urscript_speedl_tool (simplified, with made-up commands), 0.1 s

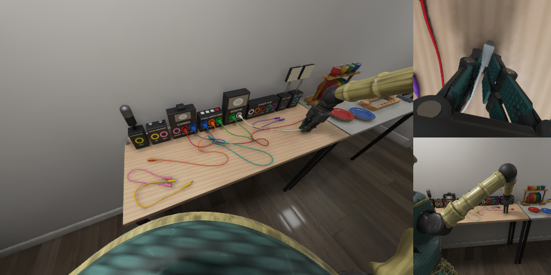R 583 542 605, 1 99 14, 5 14 -99, 13. Base. Head 5 46. Camera 1415, 0 72 70, 100 0 0

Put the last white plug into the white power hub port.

speedl(in_tool([-0.040, -0.035, -0.140, 0.02, -0.05, -0.28]), a=5)
rq_move(255)
set_base([0.000, 0.000, 0.00])
set_head([0.00, 0.00])
